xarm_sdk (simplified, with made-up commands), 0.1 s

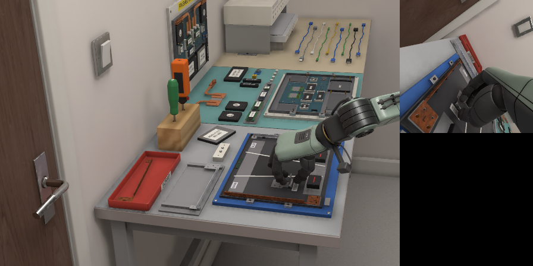R 515 -31 26, -6 -43 -90, 92 -36 12, 13, tips 20 40 149, 31 72 150, 9 73 150, -13 49 79. Base. Camera 883 1237 753, -11 -90 -42, -99 14 -5
arm.set_servo_cartesian([515.4, -30.9, 25.8, 172.7, 25.0, 65.5])
arm.set_gripper_position(98)
arm.move_thumb(19.6, 40.1, 149.0)
arm.move_index(31.1, 72.3, 150.0)
arm.move_middle(8.7, 72.7, 150.2)
arm.move_ring(-13.2, 48.6, 78.8)
base.move(0.0, 0.0, 0.0)

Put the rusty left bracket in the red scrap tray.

arm.set_servo_cartesian([515.4, -30.9, 33.7, 172.7, 25.0, 65.5])
arm.set_gripper_position(96)
arm.move_thumb(19.6, 39.9, 149.0)
arm.move_index(31.1, 72.6, 150.0)
arm.move_middle(8.6, 72.8, 150.2)
arm.move_ring(-13.2, 48.6, 79.3)
base.move(-0.2, 0.0, 0.0)
